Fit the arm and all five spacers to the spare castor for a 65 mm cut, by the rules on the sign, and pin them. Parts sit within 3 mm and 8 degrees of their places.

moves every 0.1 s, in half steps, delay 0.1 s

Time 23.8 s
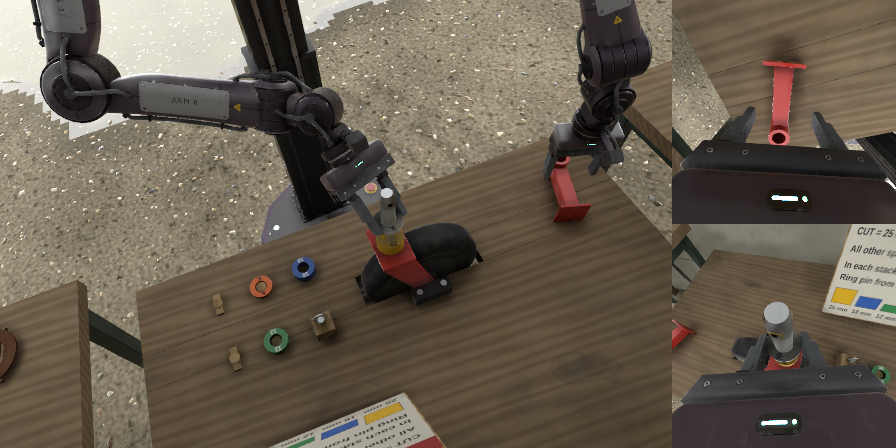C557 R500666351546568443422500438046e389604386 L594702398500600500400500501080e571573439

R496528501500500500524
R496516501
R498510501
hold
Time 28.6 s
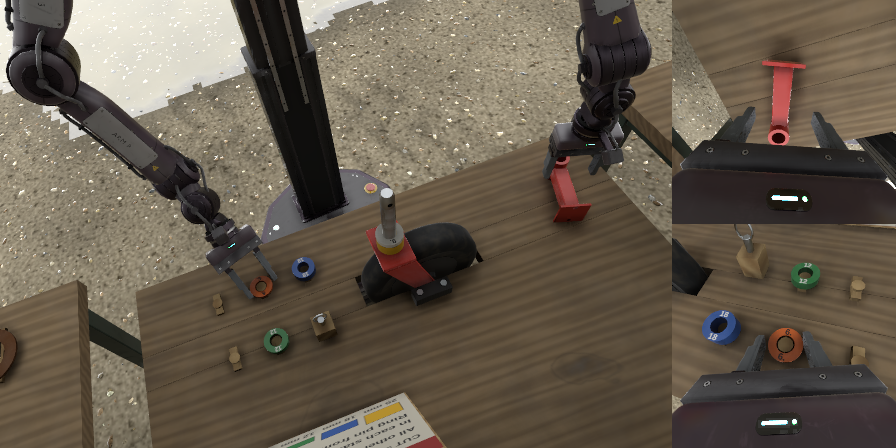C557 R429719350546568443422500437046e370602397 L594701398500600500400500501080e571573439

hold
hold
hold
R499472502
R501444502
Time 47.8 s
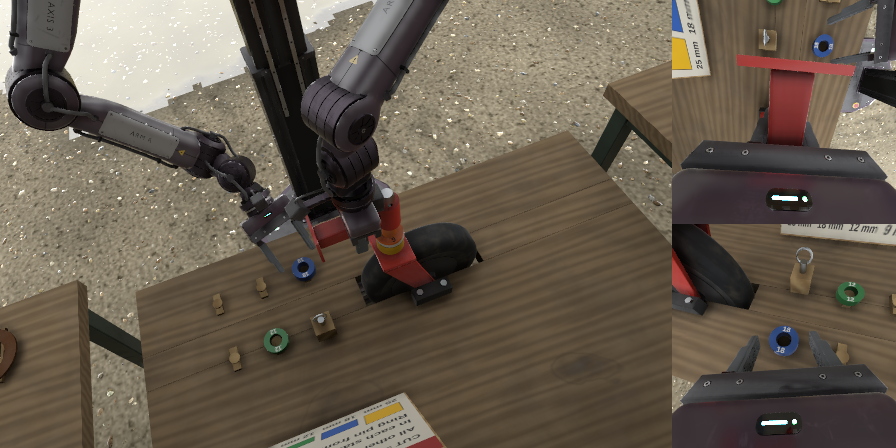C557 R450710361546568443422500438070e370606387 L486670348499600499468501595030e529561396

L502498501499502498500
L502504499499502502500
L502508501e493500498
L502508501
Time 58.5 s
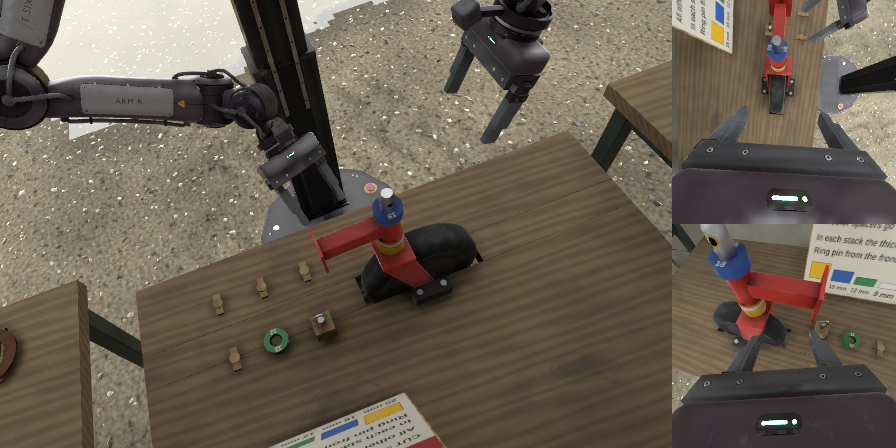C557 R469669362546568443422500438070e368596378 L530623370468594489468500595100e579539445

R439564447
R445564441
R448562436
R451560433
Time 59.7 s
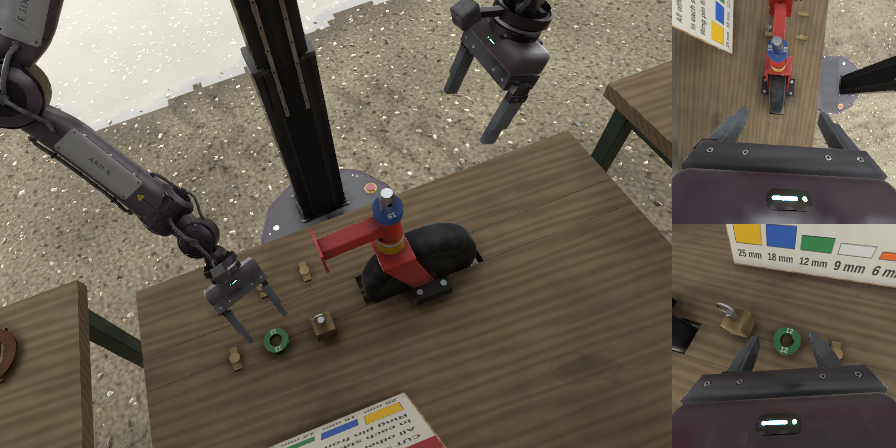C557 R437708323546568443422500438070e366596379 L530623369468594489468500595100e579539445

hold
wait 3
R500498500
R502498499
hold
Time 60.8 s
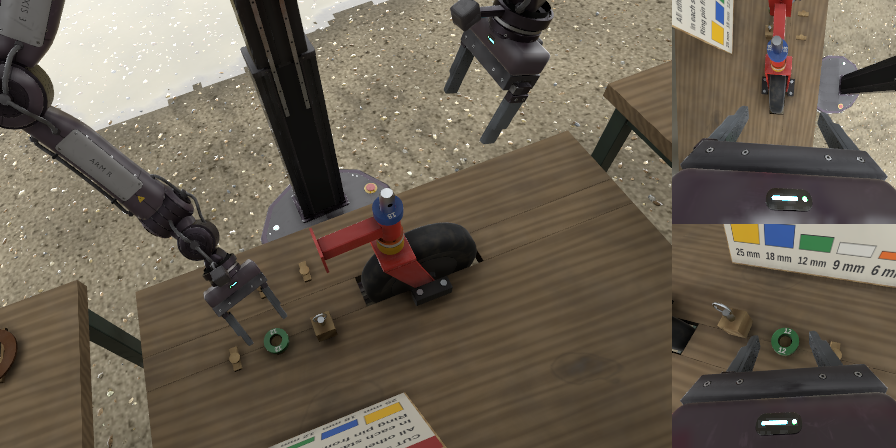C557 R437708323546568443422500438070e367597379 L530623369468594489468500595100e579539445

R513534488
R511534488
R507528494
R502518499500500500470
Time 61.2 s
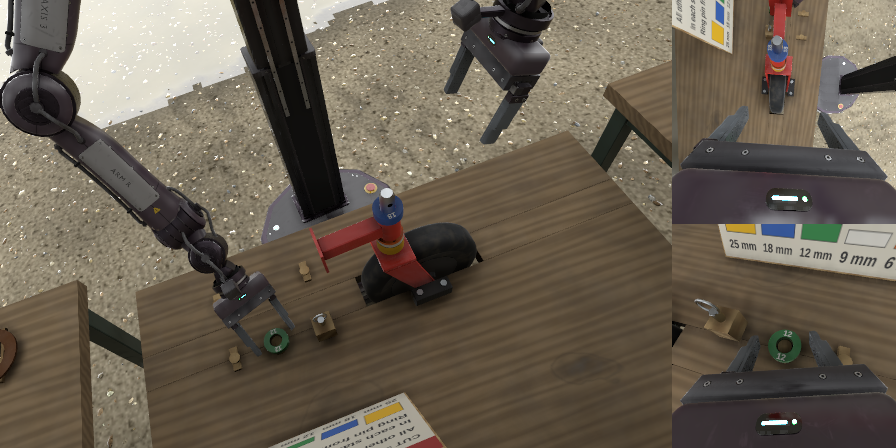C557 R440716320546568443422500437070e374602380 L530623369468594489468500595100e579539445

R499512502
R499508502
hold
hold
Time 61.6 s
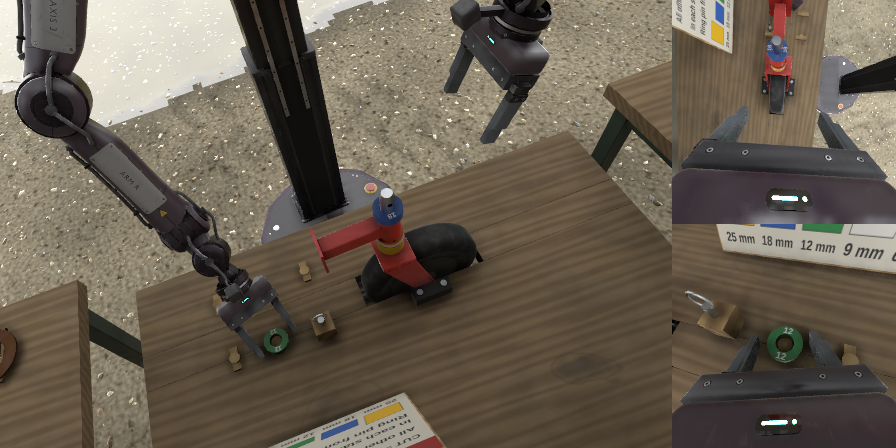C557 R440719320546568443422500437070e378605381 L530623370468594489468500595100e579539445

hold
hold
hold
hold
R500472500500500500493
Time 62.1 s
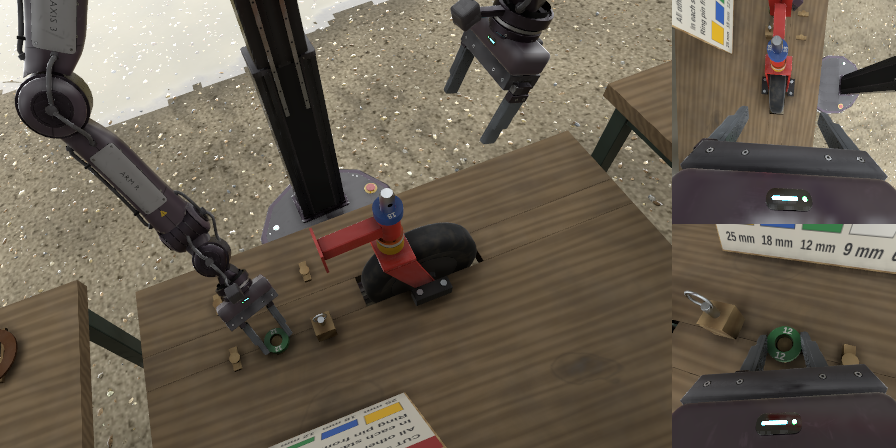C557 R440719320546568443422500438046e378605381 L530623369468594489468500595100e579539445

R501446502500500500504
R503430503
R504424507
R509410510e455444482
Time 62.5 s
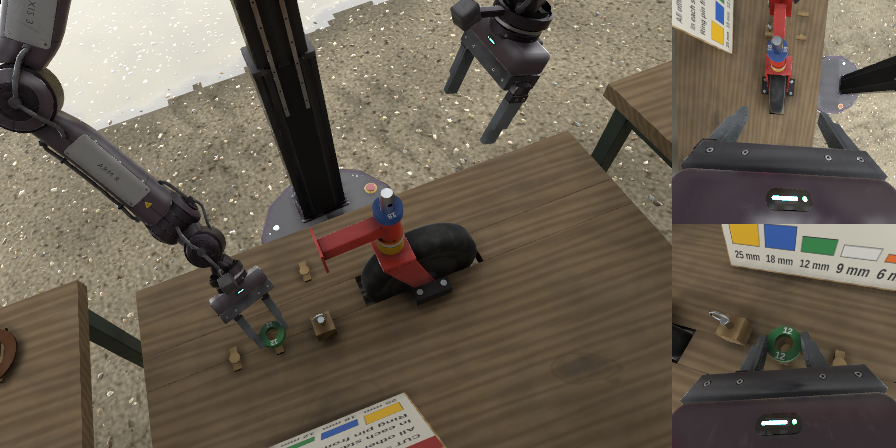C557 R440707320545568443422500438046e370598378 L530623369468594489468500595100e579539445

R515402514
R518400518
R523400520
R527402521
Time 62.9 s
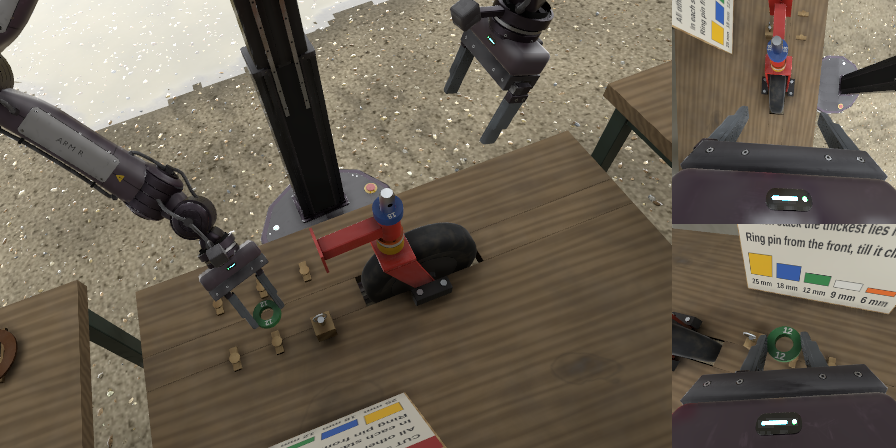C557 R443686323545568443422500438046e359586376 L530623369468594489468500595100e579538445

R531404522
R536406525
R541408528
R546412528
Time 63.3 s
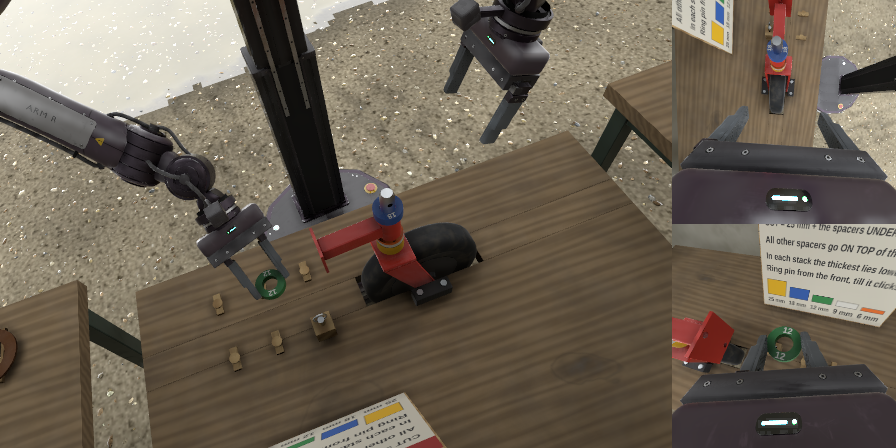C557 R451665328546568443422500438046e353577377 L530623369468594489468500595100e579538445

R553418532
R560424535
R569432536
R576440538e550518465
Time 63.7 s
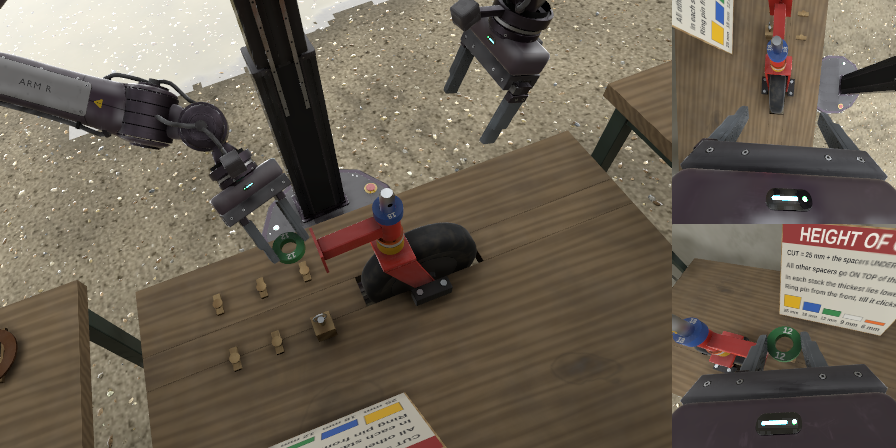C557 R463647335546568443422500438046e354575375 L530623370468594489468500595100e579538445

R580450539
R585458540
R588466543
R586480544
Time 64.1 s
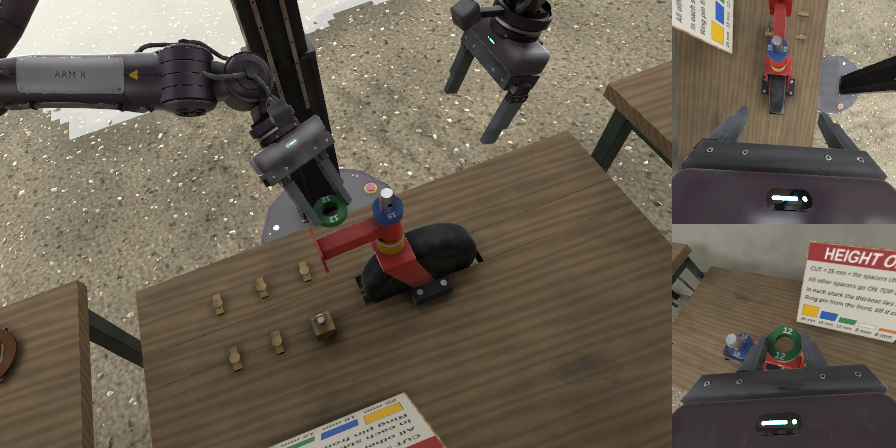C557 R481637343546568443422500438046e366581367 L530623369468594489468500595100e579538445

R581494543
R566510535
R547518524
R522514512
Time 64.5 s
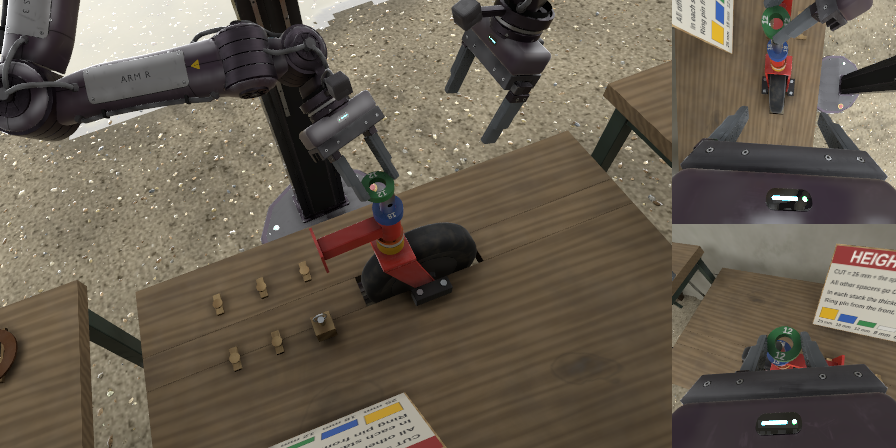C557 R498637350545568443422500438046e385591365 L530623370468594489468500595100e579538445

R504504505
hold
hold
hold
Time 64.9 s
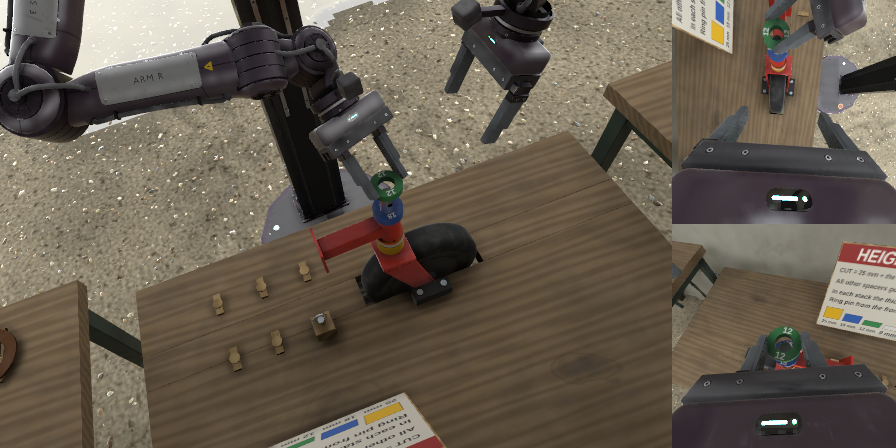C557 R500638351546568443422500438046e389591364 L530623370468594489468500595100e579538445

hold
R496500501
hold
hold
hold
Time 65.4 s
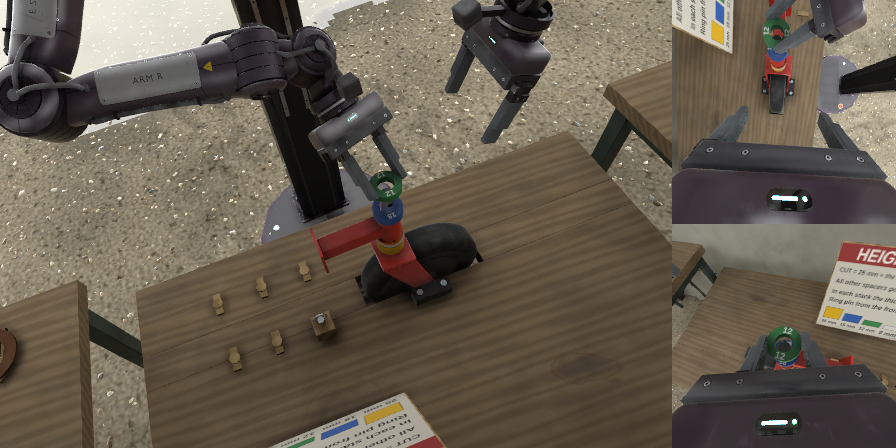C557 R500638351546568443422500438046e388591364 L530623370468594489467500595100e579538445

R499508502
R499518502
R499522502
R499522502
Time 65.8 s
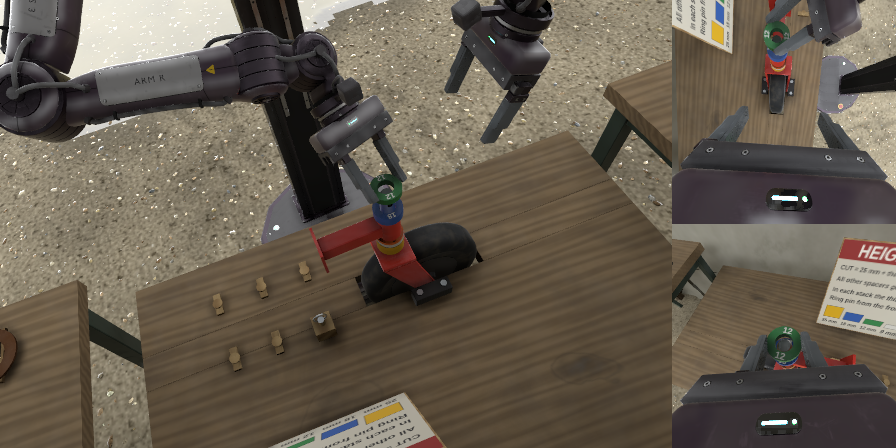C557 R500641351546568443422500438046e389590363 L530623370468594489468500595100e579538445

R499530502
R496534501
R496530501
R496520501500500500524
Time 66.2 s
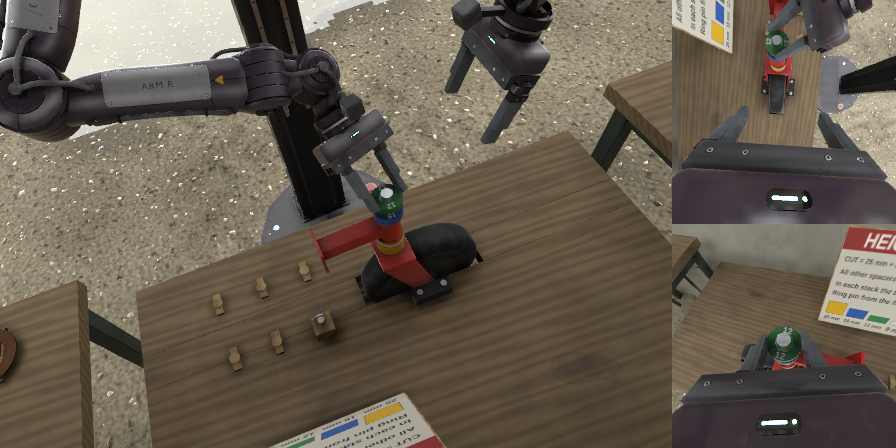C557 R500649351546568443422500438046e391586360 L530623370468594489468500595100e579538445

R497512503
R499508502
hold
hold
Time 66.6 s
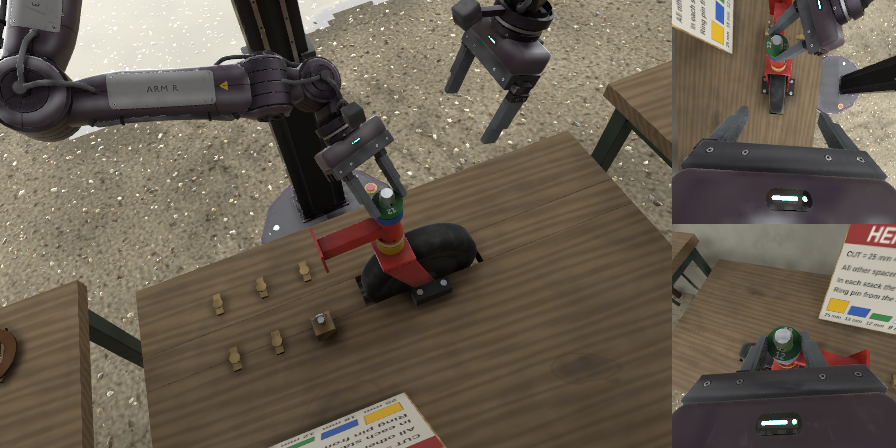C557 R500651352546568443422500438057e392586360 L530623370468594489468500595100e579538445

R496500501
hold
hold
hold
R481496522
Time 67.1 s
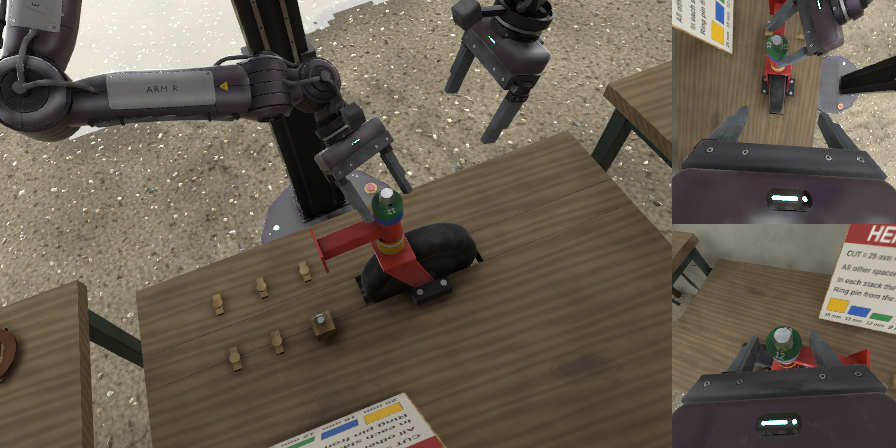C557 R500651351546568443422500438070e392586360 L530623370468594489468500595100e579538445

R466494541
R474494533e504472484
Re526460476
Re536456475
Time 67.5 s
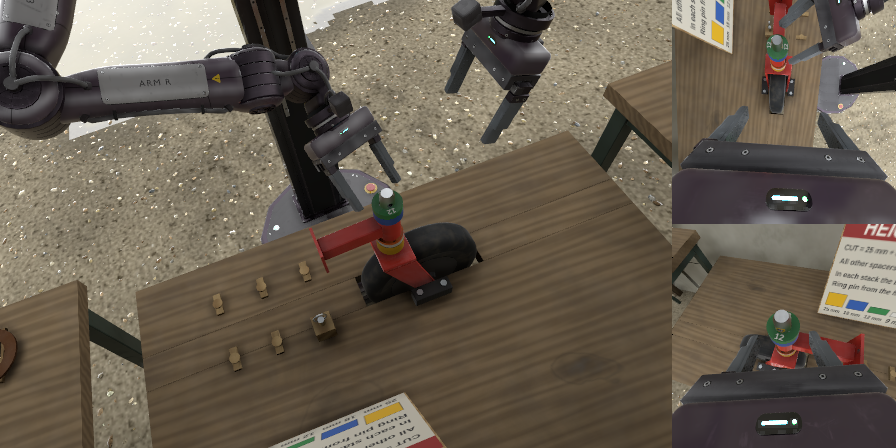C557 R495650357546568443422500438070e393580356 L530623370468594489468500595100e579539445

Re539456478
Re542454481
Re546452485
Re550450487
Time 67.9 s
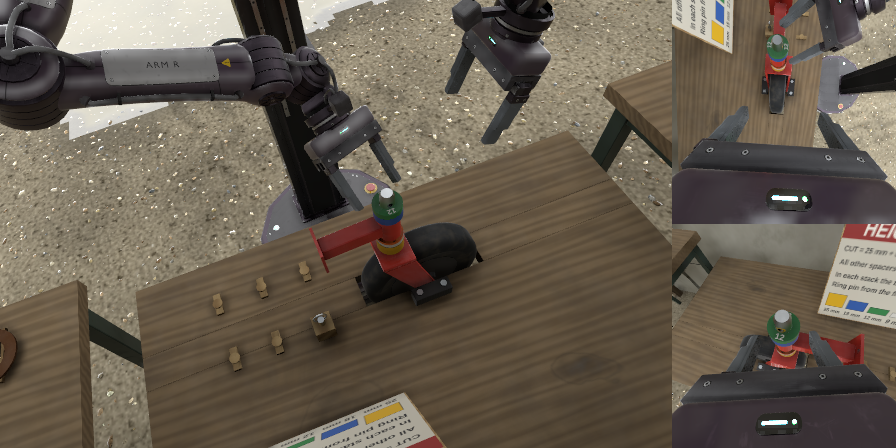C557 R496650357546568443422500437070e400572353 L530623369468594489468500595100e579539445

Re555446490
R496500501500500500464e557444494
R477496513504508499500e524476497
R449492532512516499500e470520498
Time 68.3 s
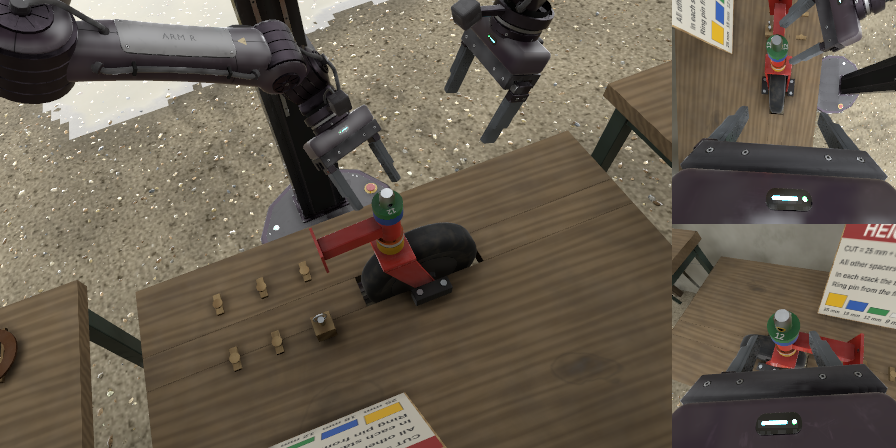C557 R496650357546568443422500437070e412559350 L530623370468594489468500595100e579538445

R438490522521526494500
R444490493529536492500
R453494476533542490500
R458496471533544490500
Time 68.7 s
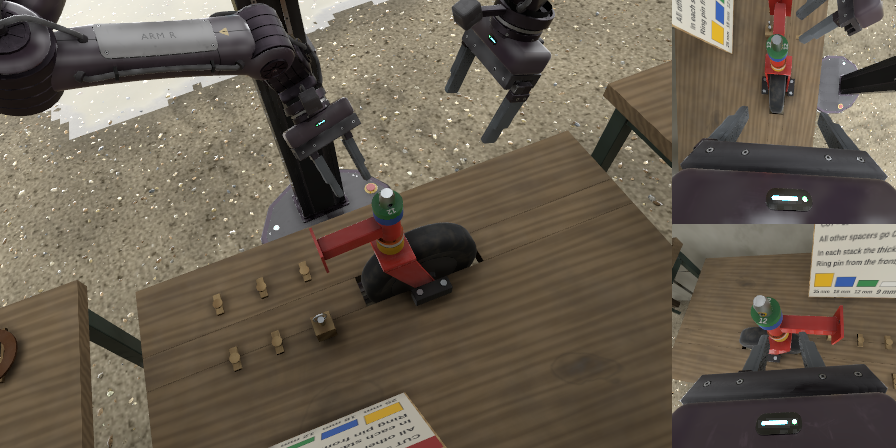C557 R483648359537576447410514458034e396569352 L530623370468594489468500595100e579538445

R462496471533544490500
R465496473533542492500
R465498473533542492500
R465502473533542490500e468490505
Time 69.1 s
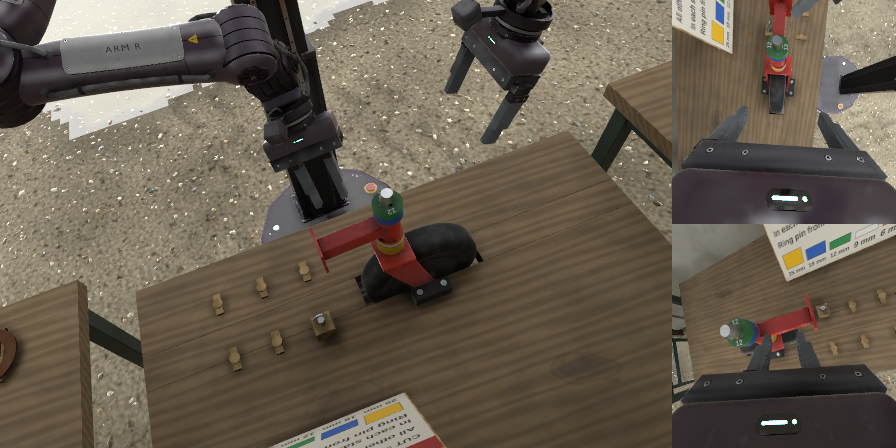C557 R476648353527585455404526490034e389572354 L530623369468594489468500595100e579538445

R467504472533542490500
R471504471533542490500
R475508470533542490500
R479512471533542490500
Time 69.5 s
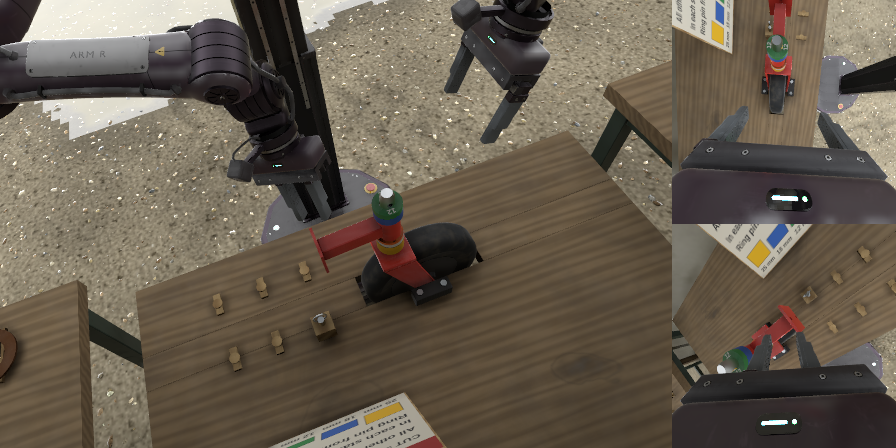C557 R469649346521594472410530533034e380570356 L530623370468594489468500595100e579539445

R483516470533542490500
R486520467533542490500
R490526465533542490500
R492532465533542490500
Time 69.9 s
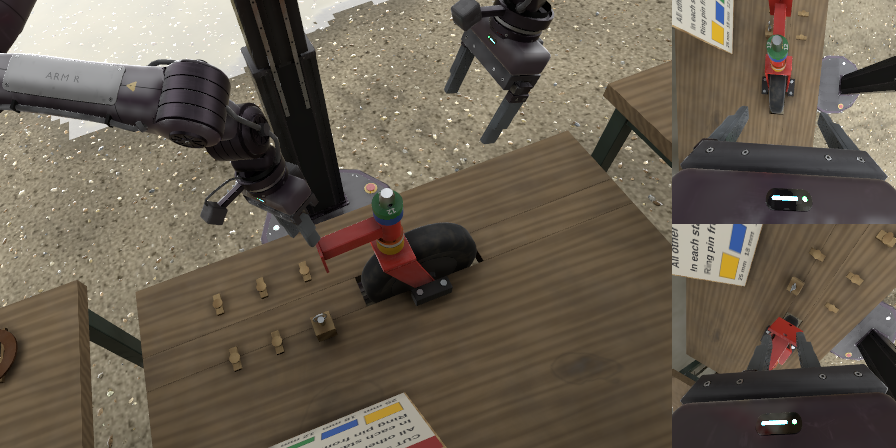C557 R465653338522597490429523566034e378572358 L530623370468594489468500595100e579539445

R490548465531540491500
R487566464531540491500
R484580467527534492500
R484590473519526494500
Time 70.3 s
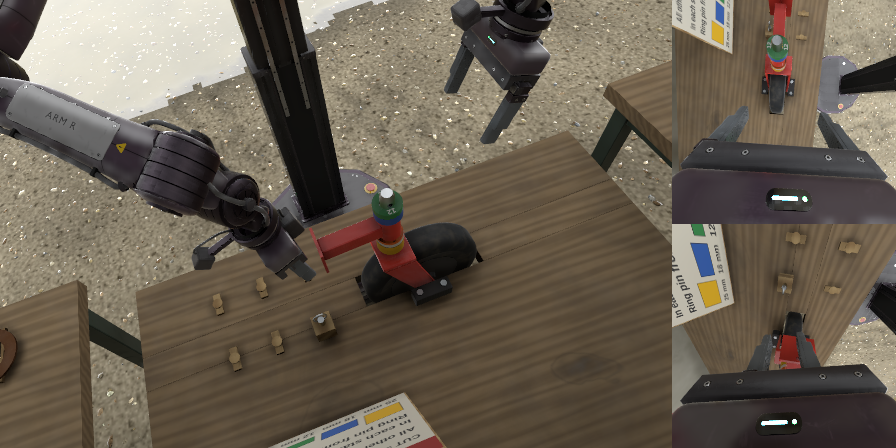C557 R464663331527596504451510587034e380577359 L530623370468594489468500595100e579539445

R482596480513518496500
R479596485508512498500
R483584490504506499500
R486568496
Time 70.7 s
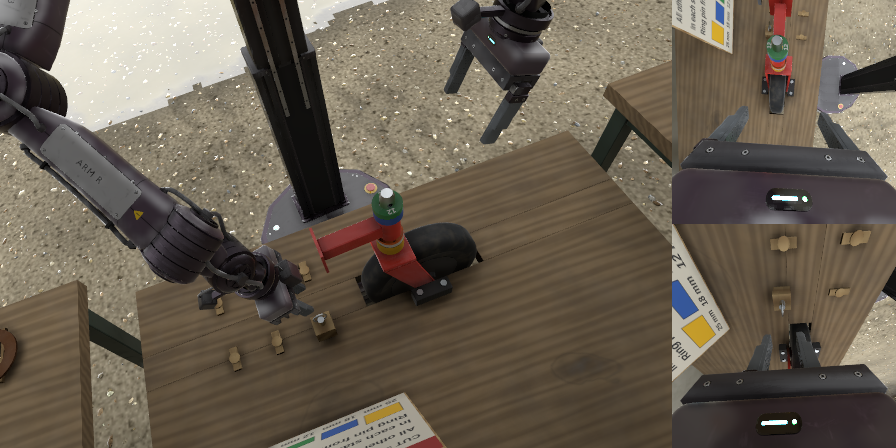C557 R459687326532594512466500594034e388587361 L530623369468594489467500595100e579539445

R491540498498502499500
hold
hold
hold
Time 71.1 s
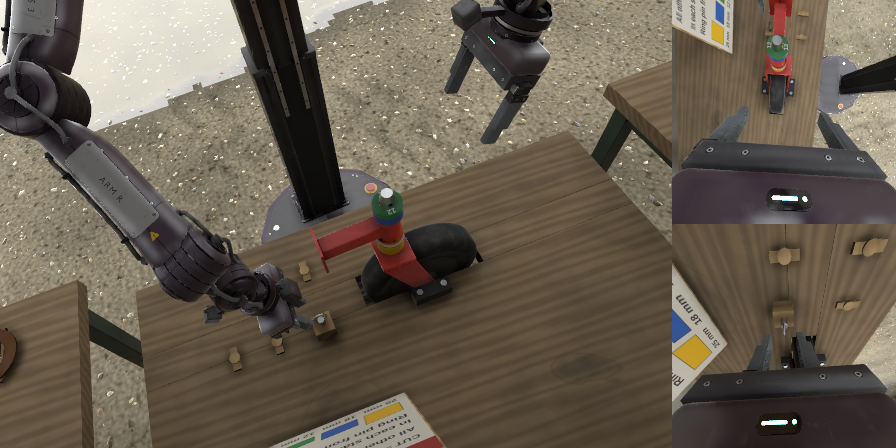C557 R458694325532594511467500594034e390589362 L530623369468594489468500595100e579539445

R499498502
hold
R501504504500500500492
R507520504
R512536507500498500500
